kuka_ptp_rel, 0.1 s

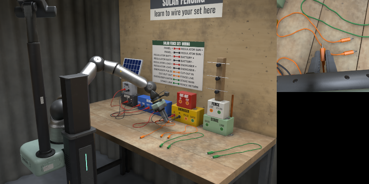R joints 67 54 -61 97 37 35 28, -217 -557 82, -47 -15 -87, -31 95 1, 12. Torso joints 485. Base. Camera -1193 587 630, 71 -66 -24, -68 -73 -1

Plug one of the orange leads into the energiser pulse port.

PTP_REL {A1 6.49, A2 -3.04, A3 8.36, A4 -1.15, A5 0.04, A6 -3.61, A7 -12.51}
GRIP(0.0)
